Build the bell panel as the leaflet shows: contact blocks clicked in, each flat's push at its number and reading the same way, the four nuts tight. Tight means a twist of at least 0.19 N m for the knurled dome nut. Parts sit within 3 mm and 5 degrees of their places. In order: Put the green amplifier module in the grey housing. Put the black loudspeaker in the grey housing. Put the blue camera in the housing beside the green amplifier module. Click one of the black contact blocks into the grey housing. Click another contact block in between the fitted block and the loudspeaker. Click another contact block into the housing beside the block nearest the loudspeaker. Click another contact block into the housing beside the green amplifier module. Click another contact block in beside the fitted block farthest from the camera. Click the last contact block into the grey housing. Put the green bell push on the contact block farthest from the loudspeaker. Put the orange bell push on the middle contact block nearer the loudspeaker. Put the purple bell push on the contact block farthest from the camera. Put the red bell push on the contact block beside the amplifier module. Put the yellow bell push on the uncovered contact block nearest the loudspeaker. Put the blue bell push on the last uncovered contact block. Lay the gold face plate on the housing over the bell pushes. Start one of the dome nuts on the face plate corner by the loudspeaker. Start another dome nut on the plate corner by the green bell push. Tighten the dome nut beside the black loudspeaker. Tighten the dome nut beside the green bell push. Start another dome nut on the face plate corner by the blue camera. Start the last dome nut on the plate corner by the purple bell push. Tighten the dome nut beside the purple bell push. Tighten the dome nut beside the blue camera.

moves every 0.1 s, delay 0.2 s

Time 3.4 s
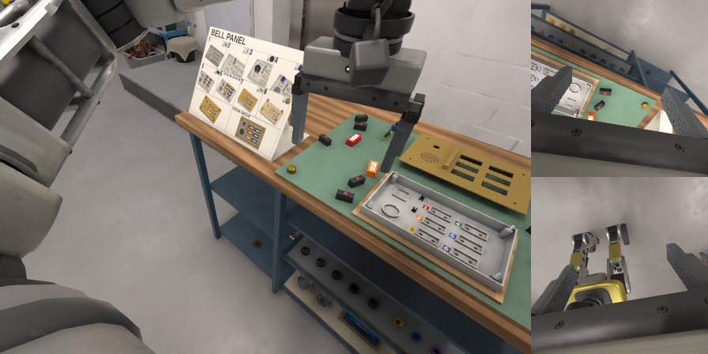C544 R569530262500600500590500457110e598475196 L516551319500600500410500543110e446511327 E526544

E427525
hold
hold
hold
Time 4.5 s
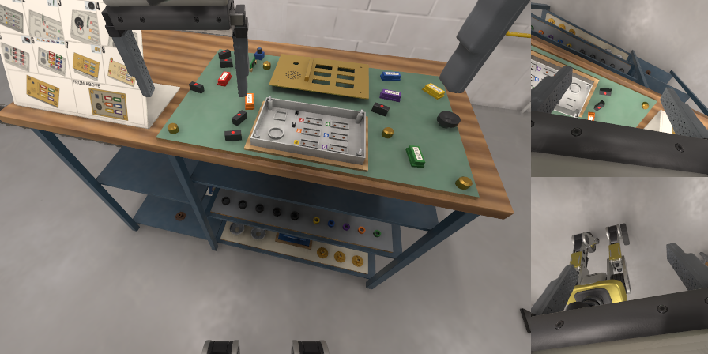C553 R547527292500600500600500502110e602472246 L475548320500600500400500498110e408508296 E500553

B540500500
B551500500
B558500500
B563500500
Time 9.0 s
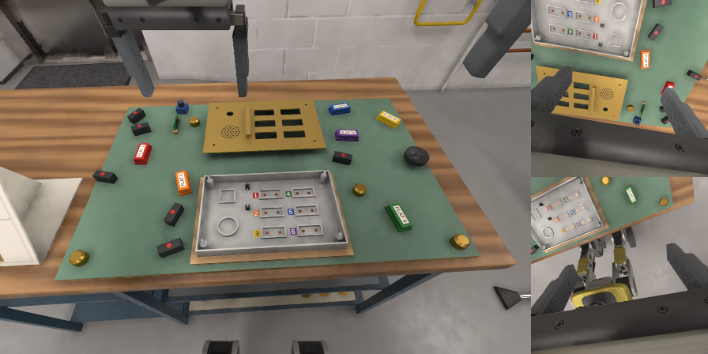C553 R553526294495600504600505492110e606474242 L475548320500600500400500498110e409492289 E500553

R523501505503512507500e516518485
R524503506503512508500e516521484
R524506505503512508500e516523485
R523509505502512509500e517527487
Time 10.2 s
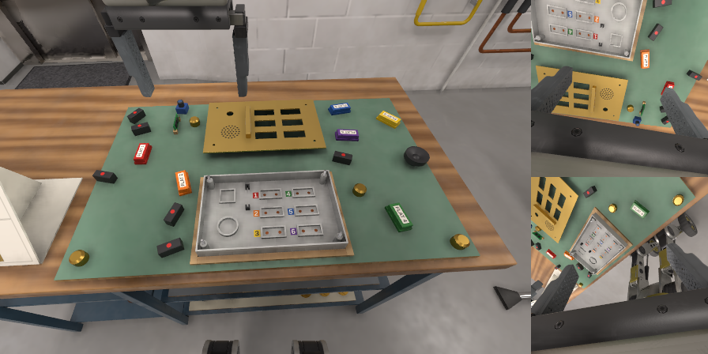C553 R575539302460590517575543450110e626508230 L475548320500600500400500498110e409492289 E500553

R481525512496499508500e505531524
R475525512496497506500e501529529
R471523512496495504500e498525533 Le500500500
R468522511496494502500e496521536
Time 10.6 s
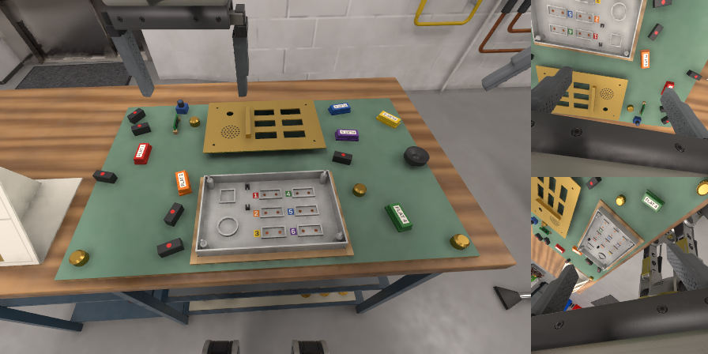C553 R569550307448585512569550447110e629523238 L475548320500600500400500498110e409492289 E500553

R466520510497493500500e493514538
R465520507496492498500e491509538
R466517506497491496500e490503537
R468516505499491494500e488498536
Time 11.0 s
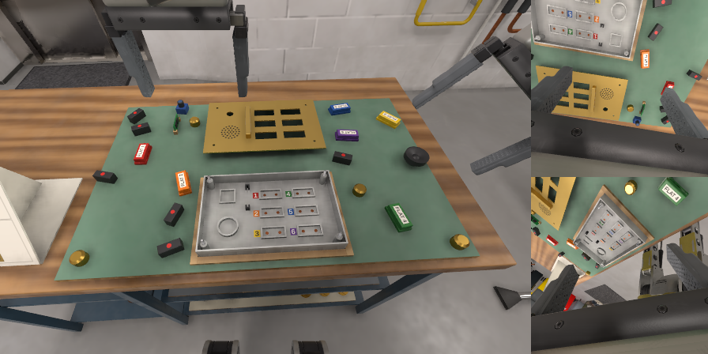C553 R555560311446584502573548451110e627532252 L475548320500600500400500498110e409492289 E500553

R471515503499492493500e487493533
R474514501500492491500e486489532
R479514501501492489500e484487531
R483513502501493489500e483484527 Le500500500
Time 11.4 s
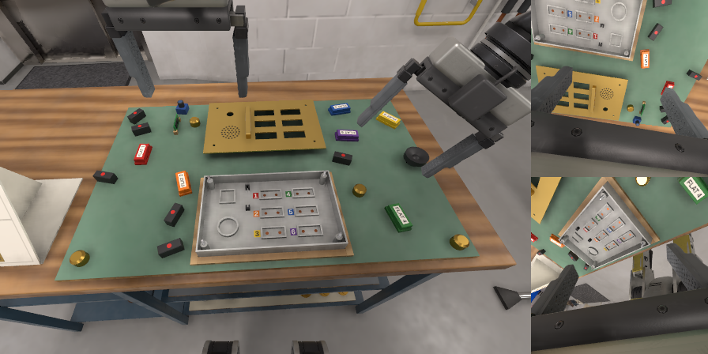C553 R542567313454589493582540459110e621532268 L475549320500600500400500498110e409492289 E500553

R488512502502494489500e484482523
R492511502503495488500e484480520
R495510502503496488500e485480517
R498509503503496488500e485481515
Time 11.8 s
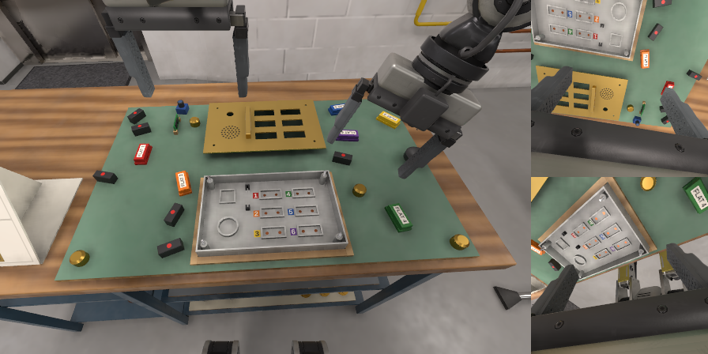C553 R535572314471595492592526469110e614525280 L475549320500600500400500498110e409492289 E500553

R500507504503497489500e487482512
R502505504503497490500e487483510
R503504504503498491500e490484507
R504504504503499493500e491487505
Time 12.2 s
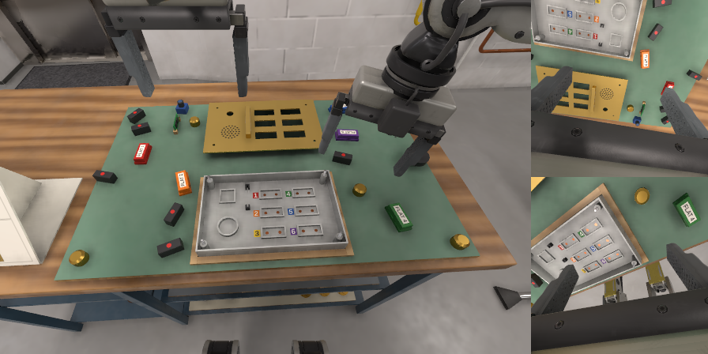C553 R534576315488599495596511475110e607517287 L475548320500600500400500498110e409492289 E500553

R504503503502499494500e492489504
R503502502502499495500e494492503
R502500502
hold
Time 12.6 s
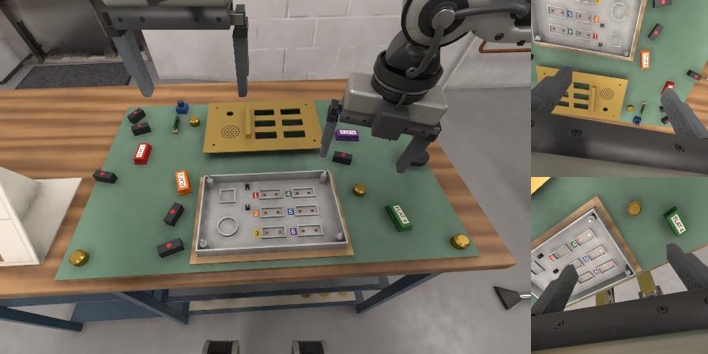C553 R536577316498600499597502477110e603511289 L475548320500600500400500498110e409492289 E500553

R501500500500500499500
hold
hold
R506500504500501501494 L496505506500500500488
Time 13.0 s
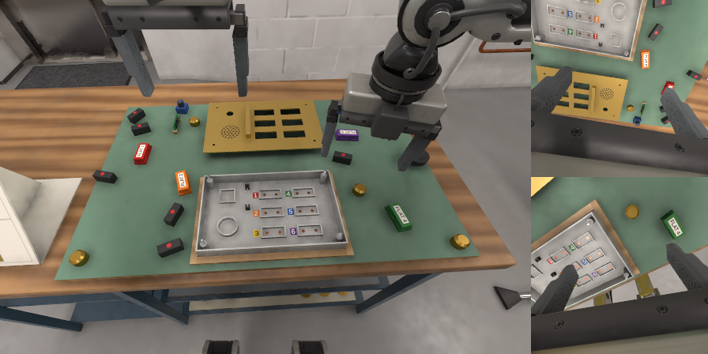C553 R536577317500600500597500478110e602510290 L475548320500600500400500498110e409492289 E500553

R514500508500502501483 L491512514500500500465
R527501516500504500500 L482523527500499500500
R538502523500506500489 L474532539500499501477
R549508530500507500500e517507484 L468541549500498501500e495524509
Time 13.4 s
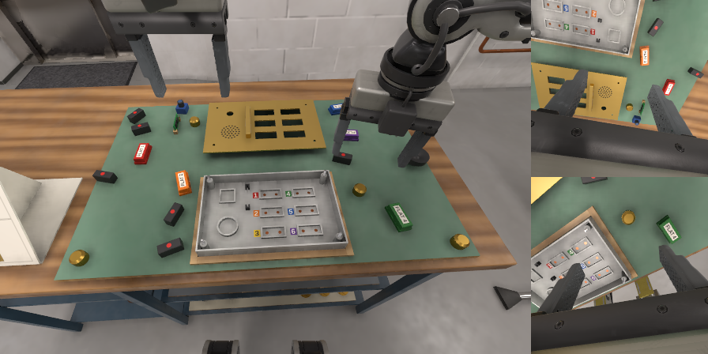C553 R540577319500600500597500476093e604511288 L472552324500600500400500498075e409494290 E500553

R555516533500508500489 L465546554500498500478e499526511
R557526534500509500500 L463547557
R555535532500509500495 L462548557501499500492
R548539528500507499500 L464548554501498500500
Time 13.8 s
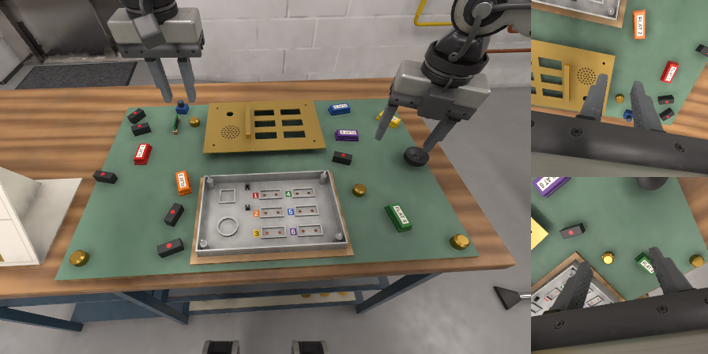C553 R561582332499600500594501465071e611514282 L458569344500600499400500495030e407504294 E500553

R537536522501506499500 L467547550
R522526514 L475543539501499500500
R511516507 L483537527
R504507503500501500500 L492526514
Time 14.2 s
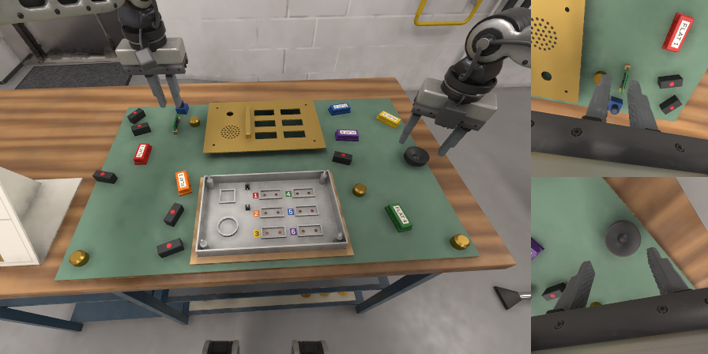C553 R580597343499600500590500455066e612522282 L442589366500600499400500493022e413519300 E500553

R501502501 L498516505
L501507502
L501502501
hold
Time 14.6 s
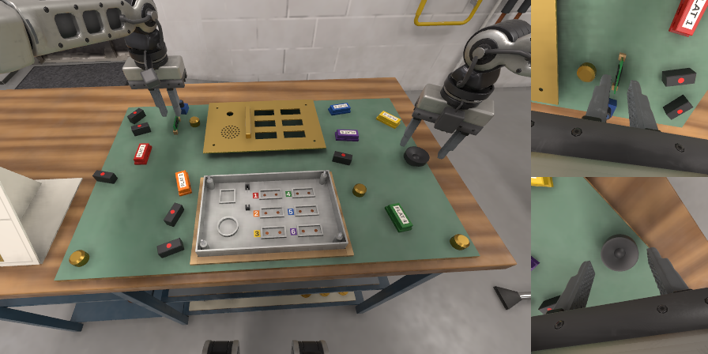C553 R581600345499600500589500455066e612524283 L439600371500600500400500493022e419528304 E500553

hold
R500500500
hold
R500503500 L500502500
R500506500 L500507500500499500500
R500510500 L501513500
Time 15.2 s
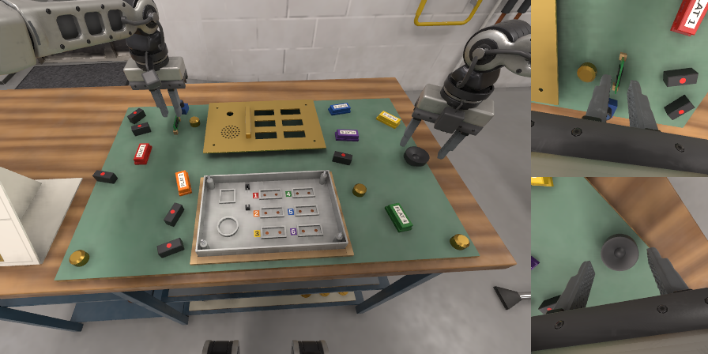C553 R581600345499600500589500455066e612524283 L439600371500600500400500493022e419528304 E500553

R500513500 L501516500
R500513500 L500515500
R500511500 L500512500
R500507500 L500508500
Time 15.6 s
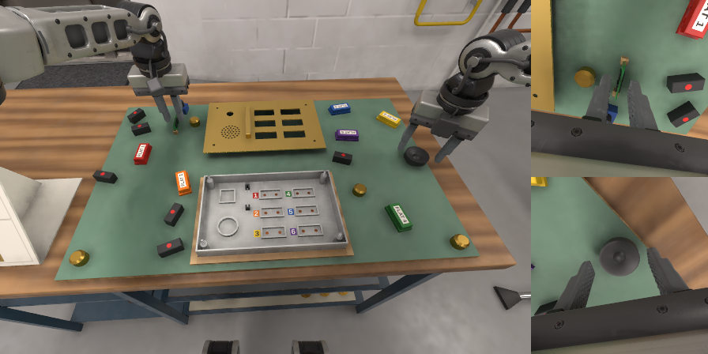C553 R581604345499600500589500455066e611525283 L439604371500600500400500492022e420531304 E500553

hold
L500501500
R500500500500500500460 L500500500500500500478
R500500500500500500460
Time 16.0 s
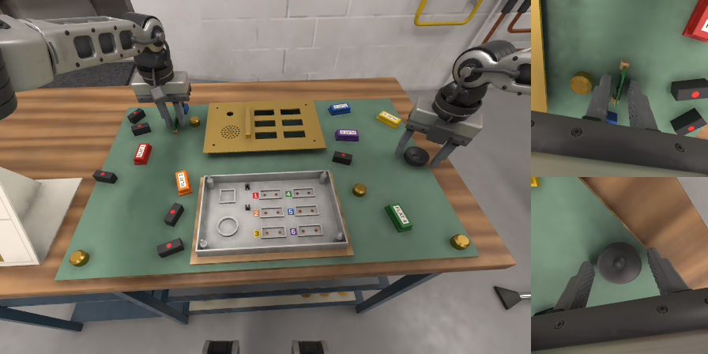C553 R581607345499600500589500455066e611527284 L439608371500600500400500492022e421533304 E500553

R500500500500500500460
R500500500500500500490
R500500500500500500490
R500500500500500500490
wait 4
L500494500
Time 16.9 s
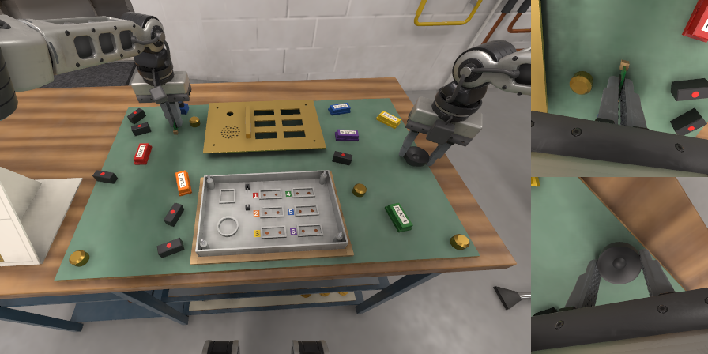C553 R581607345500600500589500455048e611527284 L439608371500600500400500492005e421533304 E500553

L500486500
L502475498
L505469494
L512472486e487475495
L521481476
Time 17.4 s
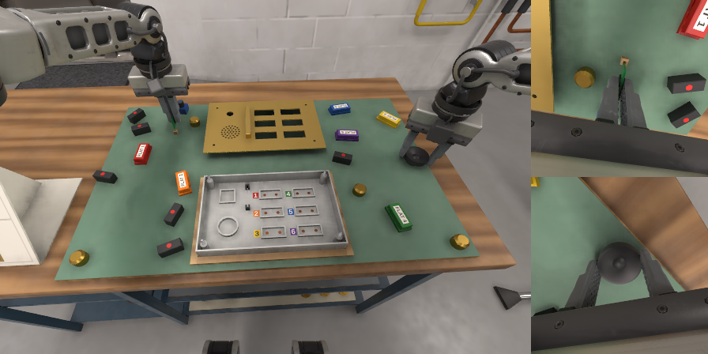C553 R581607345500600500589500455048e611527284 L440602371500600500400500492005e419530304 E500553

L530491465
L536497457
L540500454
L541500453
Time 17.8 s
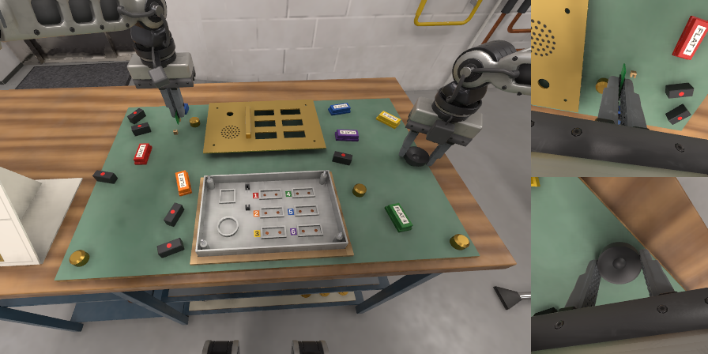C553 R581607345500600500589500455048e611527284 L448594361500600500400500492005e413520301 E500553

L541501452
L541501452
L542500453500501500500e514490504
L540500455e521490506
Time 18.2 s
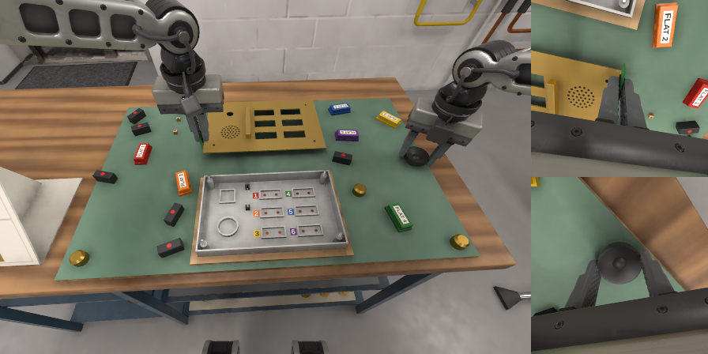C553 R581607345500600500589500455048e611527284 L466593342500600500400500492005e412516300 E500553

Re499497501 L534503460
L527508469
L518515480
L510520489
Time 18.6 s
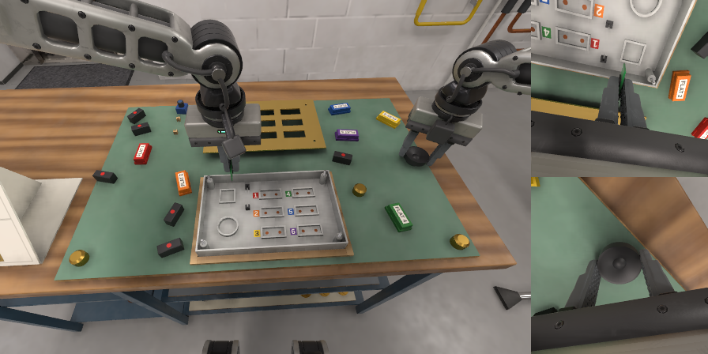C553 R581607345499600500589500455048e611526284 L482594323499600501400499493005e419512302 E500553

L504518495
L501513499
L500507500
hold
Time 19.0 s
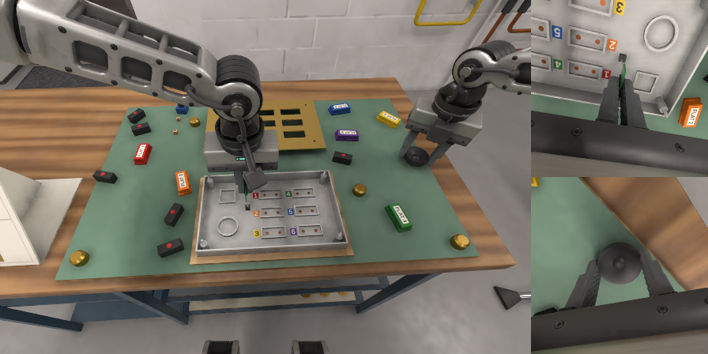C553 R581607345500600500589500455048e611526284 L488601317500600500400500493005e424516304 E500553

hold
hold
L500500501503500500500
L500501502507500500500
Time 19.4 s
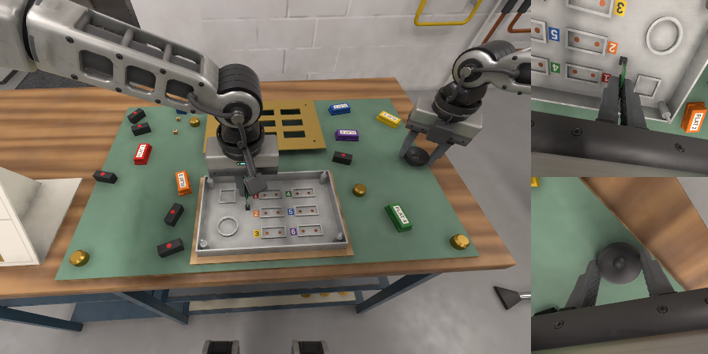C553 R581607345500600500589500455048e611526284 L488603317500600500400500493005e424517304 E500553

L501502501509500500500
L501503499507500500500
L500503499504500500500
L500503500
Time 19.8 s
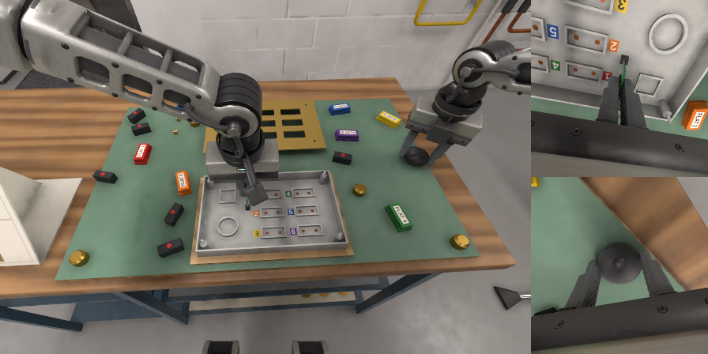C553 R581607345500600500589500455048e611526284 L488603317499600510400500492005e425516304 E500553

L500502499
L500501498498500500500
L500501499495500500500
L500502500492500500500
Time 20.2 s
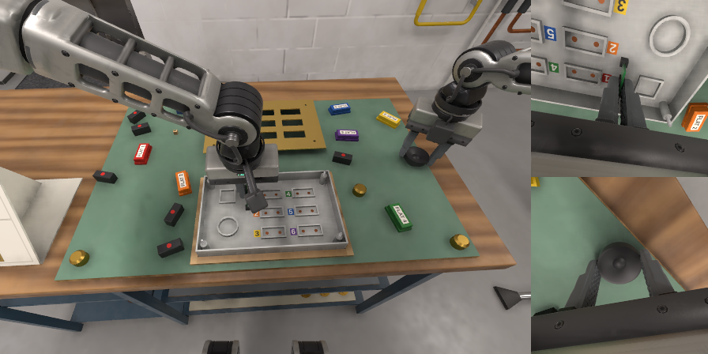C553 R581607345500600500589500455048e611526284 L488605317499599512400500493005e425516304 E500553

L500504501492500500500
L500505501494500500500
L500505501
L500505500
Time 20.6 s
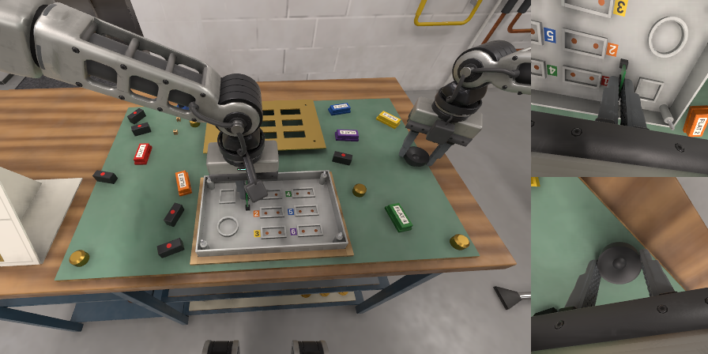C553 R581607345500600500589500455048e611526284 L488606317500600501400500492005e425518305 E500553

hold
hold
L500501500500500500510
L500501500500500500509
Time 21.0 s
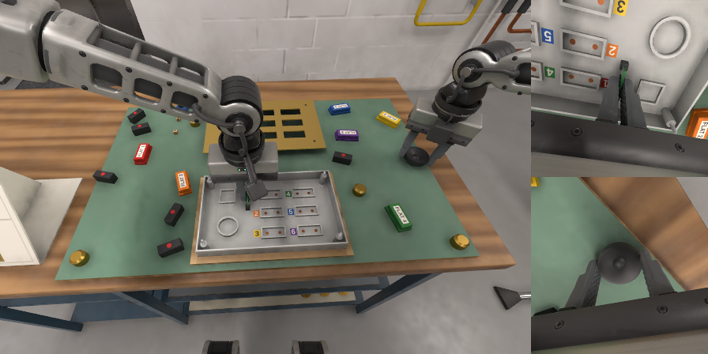C553 R581607345500600500589500455048e611526284 L488607317500600500400500493005e425519305 E500553

R500499500
R500494500
R499487500 L500499500
R497476499 L500493500
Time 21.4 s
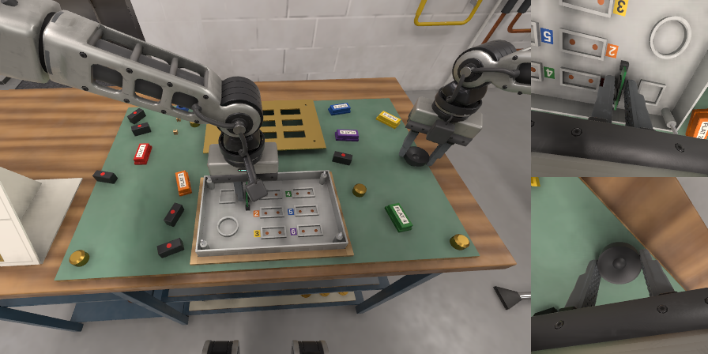C553 R581607345500600500589500455048e611526284 L488607317500600500400500493014e425520305 E500553

R492468497 L499486500
R482472493 L498476501e494483496
R470481488 L496471502
R457491483 L487475507
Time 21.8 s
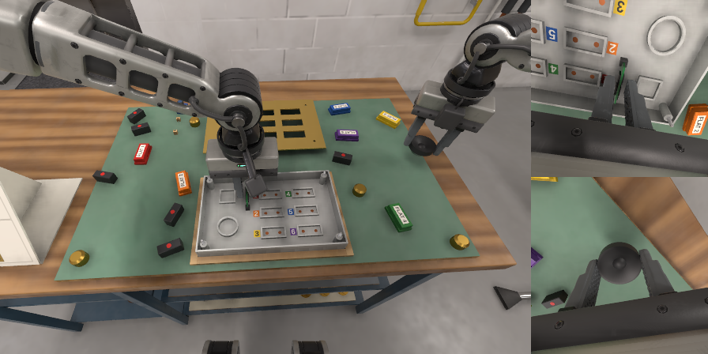C553 R579596344499600500589500455048e612522282 L488603317500600500400500493014e424518305 E500553

R448497479e490493511 L476484513
R444500477e486493515 L463493520
R443500476e482494518 L453498524
R442500476e477495521 L447500527
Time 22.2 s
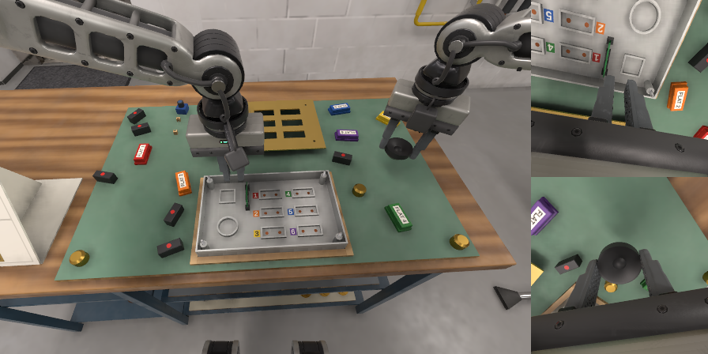C553 R560593336500600500589500455048e609520285 L481594321500600500400500493014e418512302 E500553

R442499477e473496523 L446500528
R442499477e469497524 L451500526
R442500476e462495525 L459500522
R442500476e459497524 L471501515
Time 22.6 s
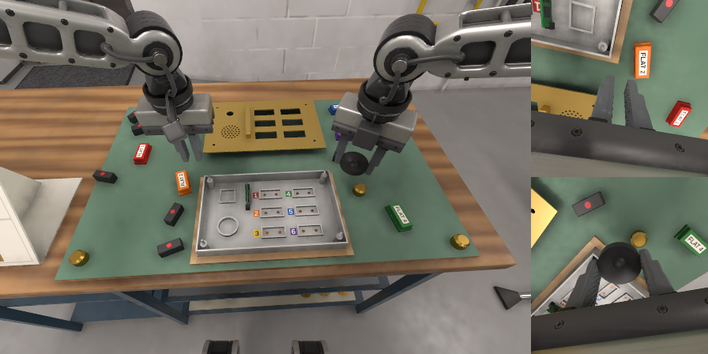C553 R536592325500600500589500455048e600517293 L458594332500600500400500493014e404513295 E500553

R443499477e456499522 L482501509
R443500476e451501520 L492500504
R443500477e449499516
R443500477e447502513 L500500500
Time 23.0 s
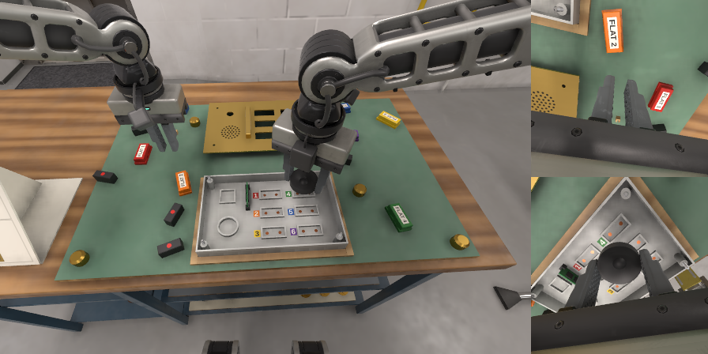C553 R511593315500600500589500455048e582516303 L447594338500600500400500493014e398515291 E500553

R446500478e449504509
R454503481e456505505
R465509486e465508502
R478516491e477511501
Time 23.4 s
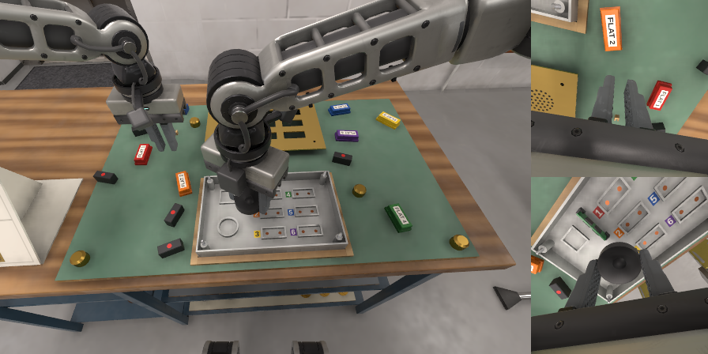C553 R488593304500600500589500455048e559517309 L447594338500600500400500493014e398515291 E500553

R489521496e487513501
R496519499e492508500
R499513500e496505500
R501506500e499503500
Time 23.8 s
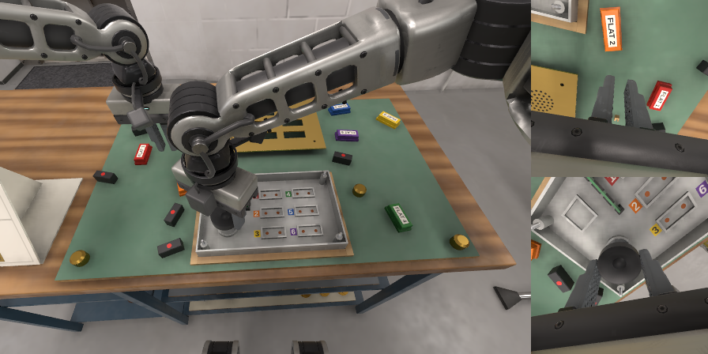C553 R480600301500600500589500455048e548521309 L447594338500600500400500493014e398515291 E500553

R501501500e500501500
Re500500500
hold
hold
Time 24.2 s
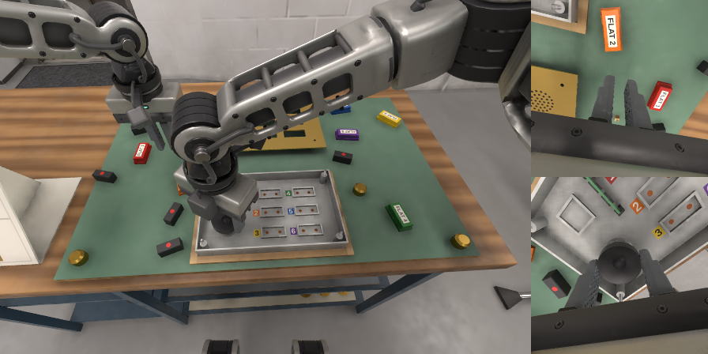C553 R480602301500600500589500455048e547521309 L447593338500600500400500493014e398514291 E500553

R500502501
R500503501
R500504500
R500505500
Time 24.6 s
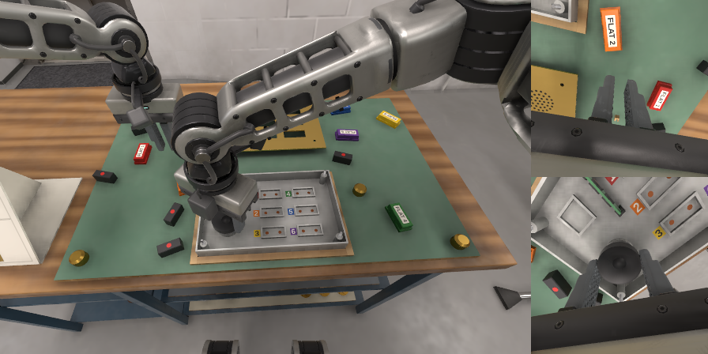C553 R480603301499600500589500455048e547522309 L447594338500600500400500493014e398515291 E500553

R500506500
R500506500
R500504500
R500503500
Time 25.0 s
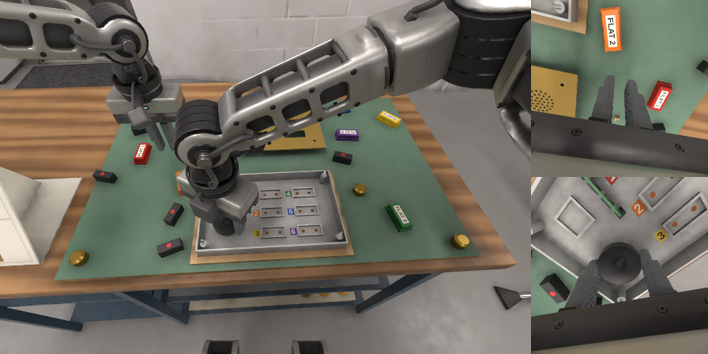C553 R480605301500600500589500455048e547523309 L447594338500600500400500493014e398515291 E500553

hold
hold
R500501500500500500510
R500501500500500500508
hold
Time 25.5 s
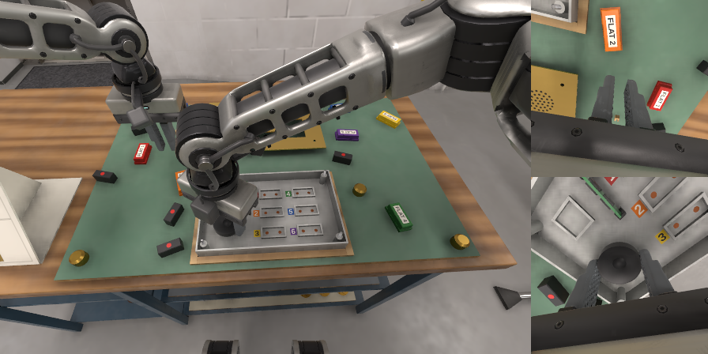C553 R480606301499600500589500455048e547524309 L447594338500600500400500493014e398515291 E500553

hold
R500499500
R500494500
R500488500
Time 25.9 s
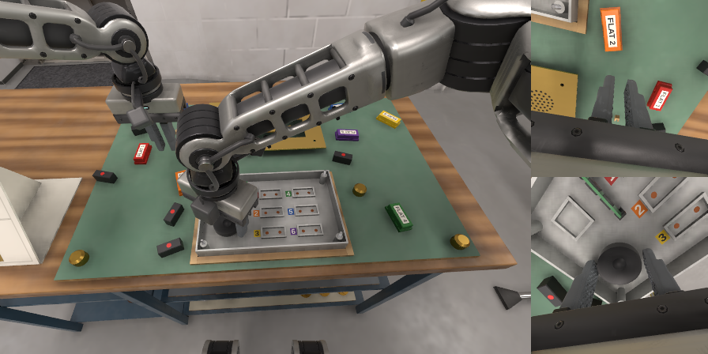C553 R480606301500600500589500455056e547524309 L447594338500600500400500493014e398515291 E500553

R500479500
R500473500
R500476500
R500484500
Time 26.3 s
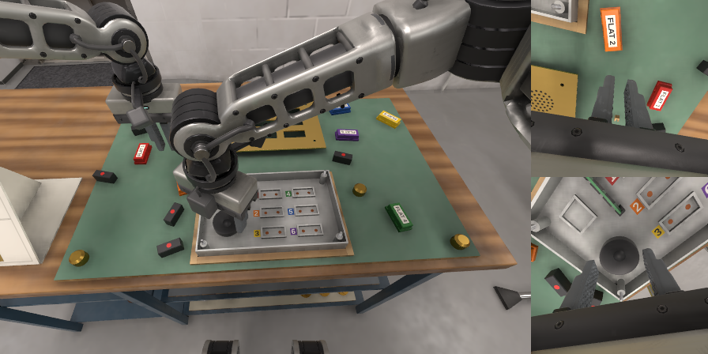C553 R480599301499600500589500455056e547521309 L447594338500600500400500493014e398515291 E500553

R500492500
hold
hold
R500500500
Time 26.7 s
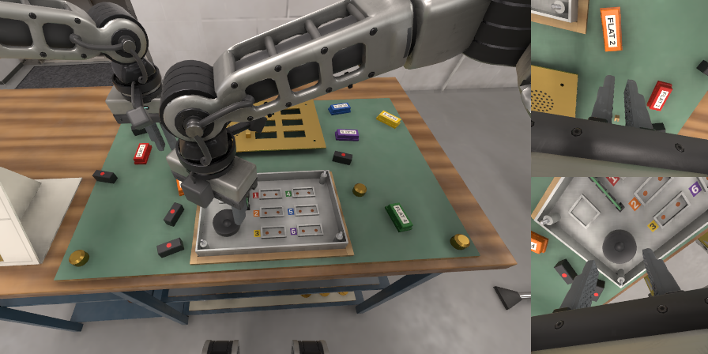C553 R480593301499600500589500455056e549517309 L447594338500600500400500493014e398515291 E500553

B500500499
B500500490
B500500473
B500500455
R501500501 L502500501 B500500443
B500500440
